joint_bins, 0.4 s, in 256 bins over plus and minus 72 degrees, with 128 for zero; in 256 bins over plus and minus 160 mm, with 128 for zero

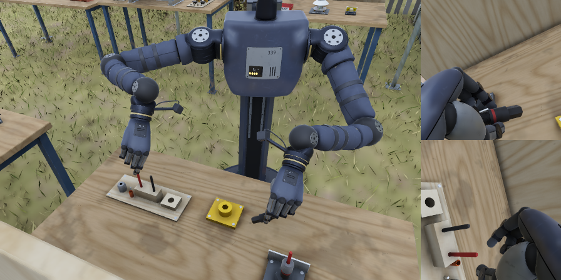R joints 62 74 -58 120 51 -73 21, 526 -373 133, 12 -38 -92, 96 29 0, 17, tips 15 25 124, 15 69 125, 6 44 74, -10 40 66, -21 39 59. L joints 51 21 -53 97 22 -63 51, 641 4 89, 28 -28 -92, -92 17 -34, 9, tips 15 -29 124, 16 -61 125, 7 -44 65, -10 -42 58, -22 -41 53. Torso joints 674. Base. Camera 1086 -73 705, -77 -11 -64, -10 99 -4

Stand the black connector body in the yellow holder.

128 128 128 128 128 128 128 45 128 128 128 128 128 128 128 128 128 128 128 128 128 128 128 138 125 112 131 126 128 102 0 129 127 128 128 128 128 128 128 128 128 128 128 128 128 128 128 128 128 128
